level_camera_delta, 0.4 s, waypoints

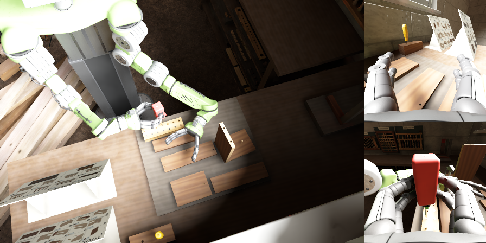R -136 1175 530, 91 17 38, 39 -1 -92, 35, tips 19 -25 146, 18 26 146, -18 27 146, -18 -24 146. L -33 1278 386, -56 4 -83, -83 2 56, 126, tips 18 74 147, 18 -73 147, -18 -74 147, -18 74 146. Base. Camera 2208, -2 92 38, 100 2 0

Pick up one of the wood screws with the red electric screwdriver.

R500500500500500501485t500539478i500447467m500447467r500551466 L500500500t500500500i500501500m500501500r500500500 B500500500
